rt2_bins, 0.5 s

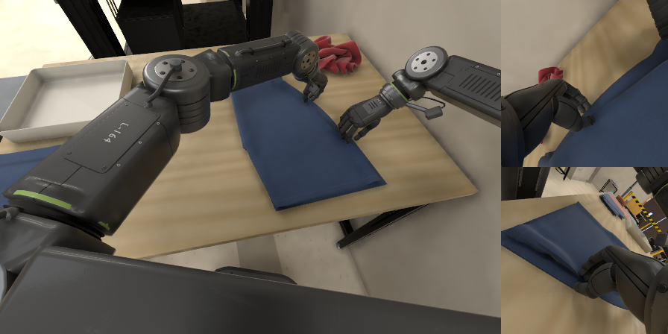R 520 -213 22, 0 0 -100, -37 93 0, 13, tips 13 27 105, 18 53 105, 3 53 106, -10 53 102, -24 55 92. L 665 -99 19, 10 9 -99, -63 78 1, 14, tips 12 -26 104, 17 -52 105, 3 -53 106, -10 -53 102, -23 -55 92. Base. Head 8 58. Camera 123 8 458, 52 8 -85, 14 -99 0

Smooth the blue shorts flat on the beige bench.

0 130 125 128 129 129 127 214 128 128 128 128 128 128 128 128 128 128 128 128 128 128 128 129 126 128 128 128 128 212 128 128 128 128 128 128 128 128 128 128 128 128 128 128 128 128 128 128 128 128
